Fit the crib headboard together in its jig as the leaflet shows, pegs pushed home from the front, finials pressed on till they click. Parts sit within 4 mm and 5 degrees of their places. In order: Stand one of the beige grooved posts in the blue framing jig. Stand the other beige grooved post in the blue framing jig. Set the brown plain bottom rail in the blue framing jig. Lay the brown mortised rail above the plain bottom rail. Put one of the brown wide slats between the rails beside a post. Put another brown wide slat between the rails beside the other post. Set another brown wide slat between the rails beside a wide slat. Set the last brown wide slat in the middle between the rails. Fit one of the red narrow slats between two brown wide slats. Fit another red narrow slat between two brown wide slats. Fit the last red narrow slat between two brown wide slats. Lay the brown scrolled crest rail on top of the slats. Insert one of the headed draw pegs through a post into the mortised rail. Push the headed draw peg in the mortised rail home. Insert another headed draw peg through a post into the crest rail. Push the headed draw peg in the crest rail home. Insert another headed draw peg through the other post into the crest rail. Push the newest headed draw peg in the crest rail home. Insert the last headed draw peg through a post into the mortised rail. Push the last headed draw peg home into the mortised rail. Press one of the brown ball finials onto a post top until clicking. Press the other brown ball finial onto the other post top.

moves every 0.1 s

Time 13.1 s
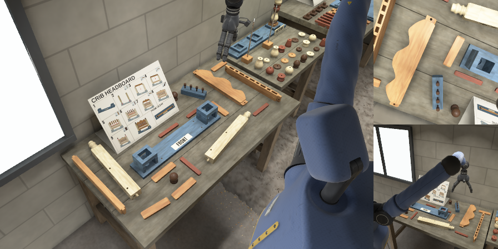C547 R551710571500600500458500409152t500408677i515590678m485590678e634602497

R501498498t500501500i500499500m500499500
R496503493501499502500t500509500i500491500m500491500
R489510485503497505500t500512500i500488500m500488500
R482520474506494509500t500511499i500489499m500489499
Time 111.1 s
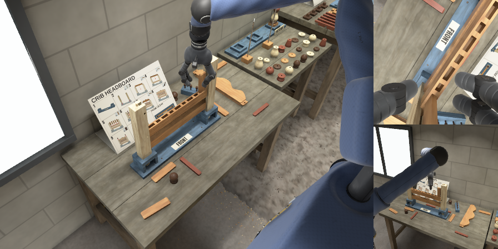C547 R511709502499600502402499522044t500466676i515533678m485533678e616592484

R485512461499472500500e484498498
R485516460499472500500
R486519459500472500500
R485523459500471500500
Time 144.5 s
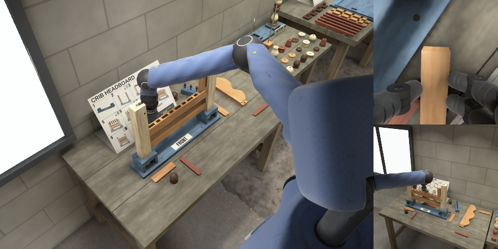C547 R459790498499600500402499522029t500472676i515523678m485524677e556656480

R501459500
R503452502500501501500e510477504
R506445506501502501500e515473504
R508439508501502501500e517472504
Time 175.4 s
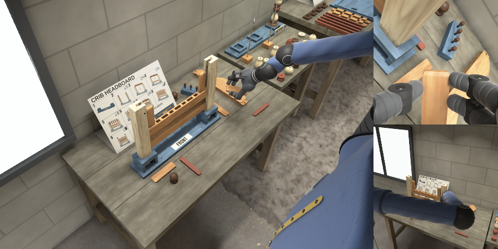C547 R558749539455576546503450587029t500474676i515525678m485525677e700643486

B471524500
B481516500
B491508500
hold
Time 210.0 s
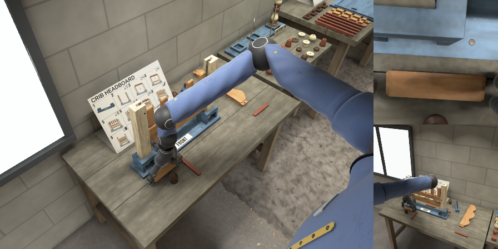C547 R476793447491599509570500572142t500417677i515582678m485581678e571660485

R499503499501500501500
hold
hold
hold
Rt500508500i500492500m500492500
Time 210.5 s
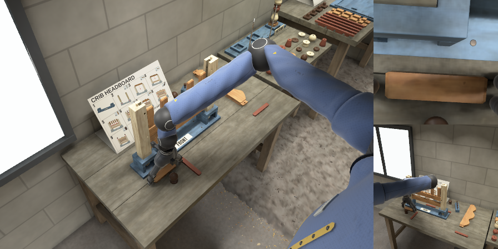C547 R476793447490599510570500571142t500417677i515582678m485582678e571661485

Rt500511500i500489500m500489500
Rt500504500i500501500m500499500
Rt500501500i500500501m500497501
R500499499t500502501i500498501m500497501
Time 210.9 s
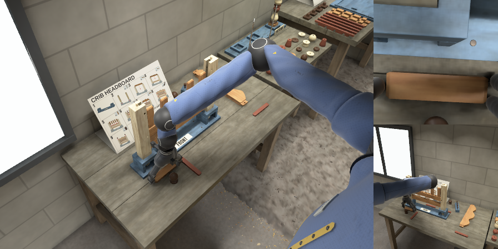C547 R476793447490599510570500572130t500425677i515577679m485577678e570661485

Rt500504501i500494501m500495501
Rt500504501i500495500m500494501
Rt500502500i500498500m500495501
R496499494i500498500
R488499486t500502500
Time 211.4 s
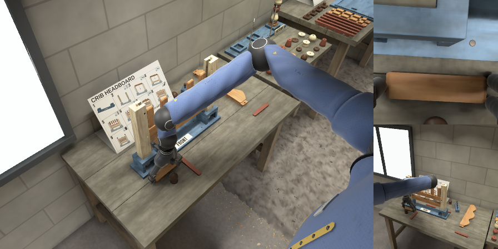C547 R475793447490599510570500571126t500427678i515574679m485576678e570661485

R480499479t500503500i500497500
R476499476m500495501
R476499475
R476500475t500503500i500497500
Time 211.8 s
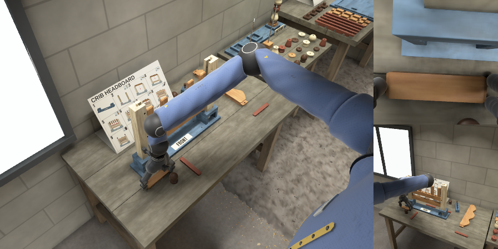C547 R466793438490599510570500571124t500427677i515573679m485575678e560662479

R478500477e475503486
R481499479m500495500
R486499486i500496501m500494501
R493499493t500504501
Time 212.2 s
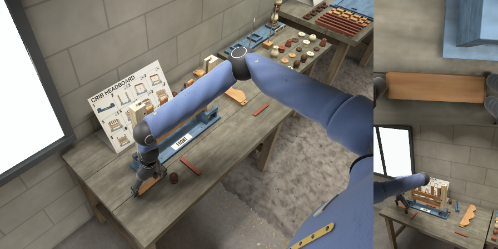C547 R459793430490599510570500571124t500427677i515573678m485574678e551663474

hold
hold
Rt500503500i500498500m500497500
Rt500501500i500499500m500499500
Rt500499500i500501500m500501500
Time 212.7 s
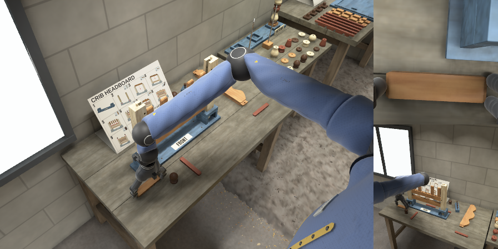C547 R458793430490599510570500572126t500426677i515573678m485575678e550663474

Rt500498500i500502500m500502500
Rt500496500i500504500m500503500
Rt500495500i500504500m500504500
Rt500495500i500504500m500505500
Ri500503500m500505500
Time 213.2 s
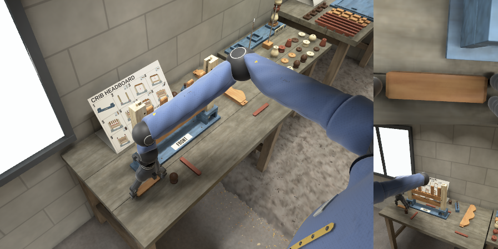C547 R458793430490599510570500572136t500420677i515578678m485580678e550663474

Rt500498500m500503500
Rm500499500
Rm500497500
hold
R500497498
R500492498
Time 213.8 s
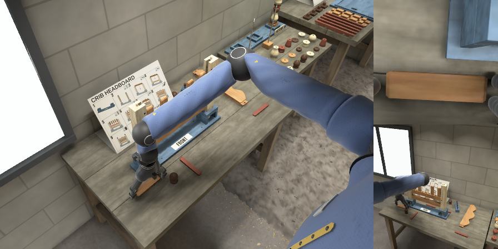C547 R458793430490599510570500572138t500419677i515579678m485579678e551663474

R500486499
R500484499
R500485499
R500490499
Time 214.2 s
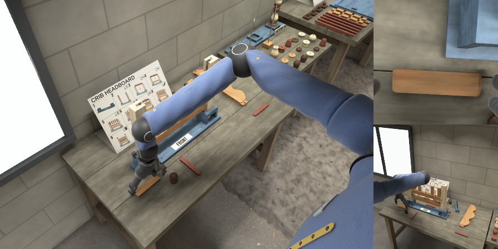C547 R458787430490599510570500571138t500419677i515579678m485579678e551660475

hold
hold
hold
R497491492499503500500t500508500i500492500m500491500
R494484486499506500500t500511500i500489500m500488500
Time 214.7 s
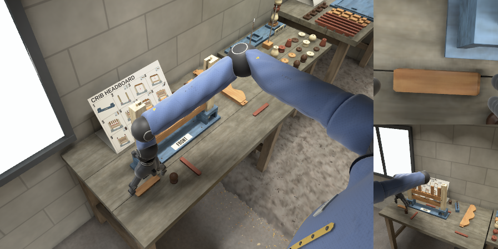C547 R458786429490599509571501571134t500421677i515577678m485577678e551659475

R492483485499509500500t500510500i500489500m500488500
R494488489499511499500t500506499i500489499m500488500
R495492493499516499500t500505500i500489500m500487501e490497494
R495495495498521500500t500505500i500488500m500487500e487489493
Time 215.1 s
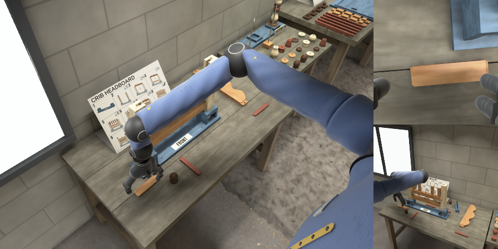C547 R455781424492599509582501558107t500432677i515562678m485561678e547658472

R495496496498525500500t500507500i500487500m500488500e488492493
R496496498497527500500t500508500i500488500m500489500e493502495
R497498498497528499500t500509500i500488500m500488500e495503496
R497499499497528499500t500509500i500488500m500488500e492495495
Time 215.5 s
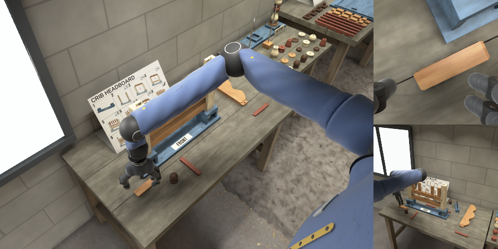C547 R454780423496600507597502523084t500441677i515548678m485546678e543656470

R496498499498527499500t500509500i500488500m500488500
R497498498498527500500t500509500i500489500m500495500e496501497
R497499498497528500500t500512500i500495500m500495500e495496497
R497499500497528500500t500512500i500496500m500496500e495495497
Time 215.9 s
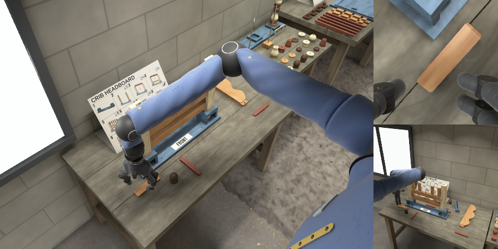C547 R452780423499600505599502488063t500451677i515536678m485537678e540654468

R496498500497528500500t500512500
R498499500497527499500t500501499i500496499m500497499
R498499500498525499500t500503499i500495499m500495499
R498499499498523500500i500499500m500499500e499503499
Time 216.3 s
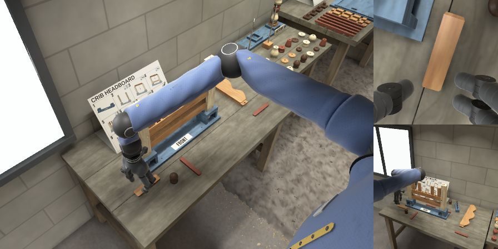C547 R451780424501600501584499446048t500461676i515531677m485532678e541656468

R498499498498518500500t500506500i500499500m500498500e497492499
R498498499499512500500t500507499i500498499m500497499
R500499499500506500500t500499500i500501500m500501500
R500498499t500499501i500503501m500503501
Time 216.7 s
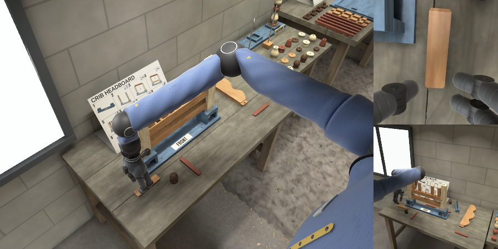C547 R450780423501600499572498431040t500467676i515530677m485530677e540654468

Ri500503501
R500498499500500500500
R500500499
R500508499
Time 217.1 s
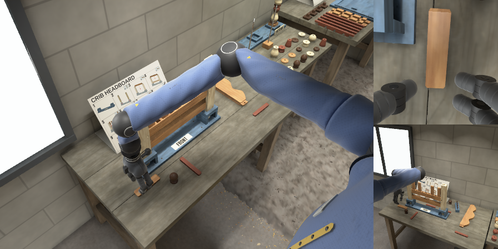C547 R450780423501600499572498431045t500465677i515533678m485533678e540654468

R501518499
R501524499
R501524499
R500518498
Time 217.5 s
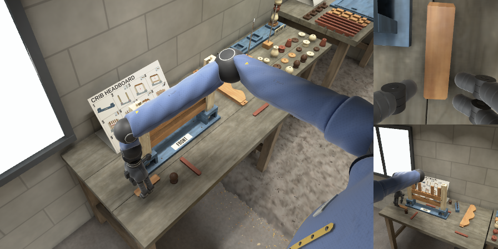C547 R450790424501600499572498431045t500465677i515533678m485533678e539660467

R501512498
R501508498
R500506499
hold
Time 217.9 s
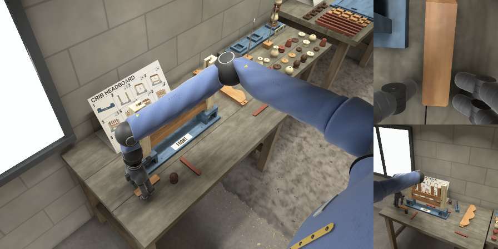C547 R451793423501600499572499431044t500466676i515533678m485533678e539662466

hold
hold
Rt500508500i500492500m500494500
Rt500510500i500490500
Rt500505500i500495500
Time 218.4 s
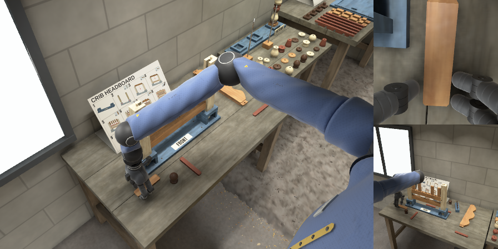C547 R450793424501600499572499430035t500470677i515527678m485529678e539662466

Rt500505500i500495500m500494500
Rt500503499i500498499m500498499
Rt500509497i500494498m500495498
Rt500514495i500491497m500492497
